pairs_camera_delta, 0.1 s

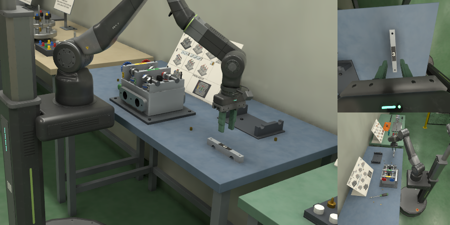R 197 50 1555, -6 93 37, -80 17 -57, 36. Base. Camera 695, 5 -93 -36

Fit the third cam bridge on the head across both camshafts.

position x=+2 y=+16 z=+1 rotation rx=-0.3 ry=+1.0 rz=-0.1 | base forward=+0 left=+0 turn_left=+0.0
